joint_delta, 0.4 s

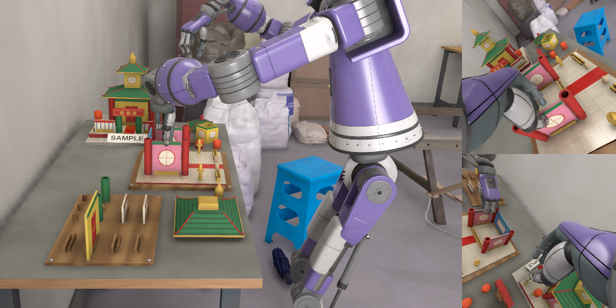R joints 51 58 -13 99 80 -85 -19, 476 -324 1109, 1 0 -100, 77 64 1, 20, tips 15 30 125, 24 65 125, 6 64 125, -10 40 66. L joints 76 29 -82 78 93 -48 -44, 494 8 907, 3 -3 -100, -16 99 -4, 18, tips 15 -30 124, 24 -63 126, 6 -63 126, -10 -40 66. Torso joints 514. Base. Camera 205 1343 1346, 7 -94 -33, -99 -9 5

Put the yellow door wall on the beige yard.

R499499499499499500500501t500500500i500500500r500500500 L542611504609457506662499t500500500i500500500m500500500r500500500 B500500500
